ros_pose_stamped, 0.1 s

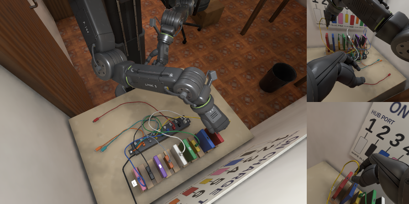R 654 -69 240, 10 27 -96, 99 5 12, 0, tips 14 31 104, 13 50 105, 6 38 53, -9 36 47, -18 35 43. L 313 -116 204, -19 -73 -66, -98 17 10, 10, tips 12 -23 104, 13 -56 105, 5 -36 62, -8 -34 55, -18 -33 50. Base. Camera 671 -340 759, -35 25 -90, 57 82 1
right_pose: {position: {x: 0.6537, y: -0.0687, z: 0.2402}, orientation: {x: -0.675, y: -0.724, z: -0.132, w: 0.056}}
right_gripper: {position: 0.0003}
right_thumb: {thumb_x: 0.0137, thumb_y: 0.0310, thumb_z: 0.1041}
right_index: {index_x: 0.0131, index_y: 0.0501, index_z: 0.1051}
right_middle: {middle_x: 0.0056, middle_y: 0.0377, middle_z: 0.0530}
right_ring: {ring_x: -0.0086, ring_y: 0.0358, ring_z: 0.0468}
right_little: {little_x: -0.0182, little_y: 0.0348, little_z: 0.0428}
left_pose: {position: {x: 0.3132, y: -0.1157, z: 0.2044}, orientation: {x: 0.604, y: -0.682, z: 0.228, w: 0.344}}
left_gripper: {position: 0.0104}
left_thumb: {thumb_x: 0.0123, thumb_y: -0.0231, thumb_z: 0.1044}
left_index: {index_x: 0.0129, index_y: -0.0556, index_z: 0.1054}
left_middle: {middle_x: 0.0051, middle_y: -0.0365, middle_z: 0.0621}
left_ring: {ring_x: -0.0079, ring_y: -0.0335, ring_z: 0.0552}
left_little: {little_x: -0.0175, little_y: -0.0332, little_z: 0.0501}
base: {forward: 0.0000, left: 0.0000, turn_left: 0.000}

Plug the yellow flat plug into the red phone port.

right_pose: {position: {x: 0.6744, y: -0.0581, z: 0.2112}, orientation: {x: -0.733, y: -0.665, z: -0.116, w: 0.085}}
right_thumb: {thumb_x: 0.0137, thumb_y: 0.0460, thumb_z: 0.0981}
right_index: {index_x: 0.0160, index_y: 0.0335, index_z: 0.0985}
right_middle: {middle_x: 0.0056, middle_y: 0.0378, middle_z: 0.0530}
right_ring: {ring_x: -0.0087, ring_y: 0.0360, ring_z: 0.0465}
right_little: {little_x: -0.0176, little_y: 0.0340, little_z: 0.0434}
left_pose: {position: {x: 0.3127, y: -0.1159, z: 0.2043}, orientation: {x: 0.603, y: -0.683, z: 0.228, w: 0.344}}
left_gripper: {position: 0.0107}
left_thumb: {thumb_x: 0.0124, thumb_y: -0.0226, thumb_z: 0.1044}
left_index: {index_x: 0.0128, index_y: -0.0554, index_z: 0.1054}
left_middle: {middle_x: 0.0048, middle_y: -0.0367, middle_z: 0.0618}
left_little: {little_x: -0.0173, little_y: -0.0332, little_z: 0.0503}
base: {forward: 0.0001, left: -0.0001, turn_left: 0.000}
